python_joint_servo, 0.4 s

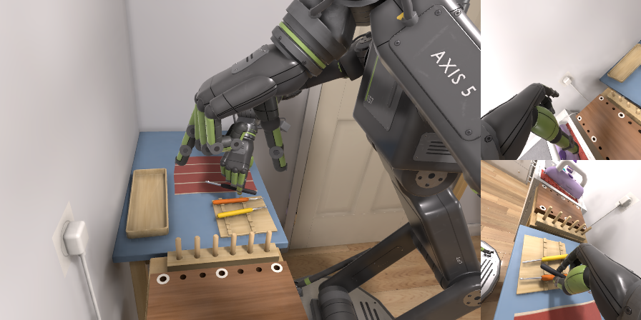R joints 50 38 -71 111 65 -57 -9, 393 -35 59, 0 0 -100, 28 96 -1, 0, tips 15 36 124, 16 58 126, 7 44 66, -10 42 58, -22 40 53. L joints 71 74 -33 117 79 -98 35, 424 355 377, 0 0 -100, -100 0 0, 72, tips 15 12 123, 15 -106 124, 6 -43 75, -10 -40 66, -22 -39 60. Torso joints 434. Base. Camera 423 676 565, -3 -86 -50, -100 -1 7
right.servo_j([0.875, 0.670, -1.246, 1.930, 1.126, -0.988, -0.163])
right.gripper.move(0.000)
right.move_thumb(0.015, 0.036, 0.124)
right.move_index(0.016, 0.058, 0.126)
right.move_middle(0.007, 0.044, 0.066)
right.move_ring(-0.010, 0.042, 0.058)
right.move_little(-0.022, 0.040, 0.053)
left.servo_j([1.243, 1.286, -0.584, 2.037, 1.376, -1.703, 0.614])
left.gripper.move(0.072)
left.move_thumb(0.015, 0.012, 0.123)
left.move_index(0.015, -0.106, 0.124)
left.move_middle(0.006, -0.043, 0.075)
left.move_ring(-0.010, -0.040, 0.066)
left.move_little(-0.022, -0.039, 0.060)
torso.move(0.434)
base.move(0.000, 0.000, 0.000)

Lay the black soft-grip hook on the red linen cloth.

right.servo_j([0.817, 0.744, -1.184, 1.977, 0.934, -0.993, 0.135])
right.move_thumb(0.016, 0.042, 0.123)
right.move_index(0.017, 0.052, 0.124)
right.move_middle(0.007, 0.044, 0.065)
right.move_ring(-0.011, 0.042, 0.058)
right.move_little(-0.021, 0.040, 0.053)
left.servo_j([1.242, 1.286, -0.585, 2.037, 1.375, -1.702, 0.614])
left.gripper.move(0.071)
left.move_index(0.016, -0.106, 0.124)
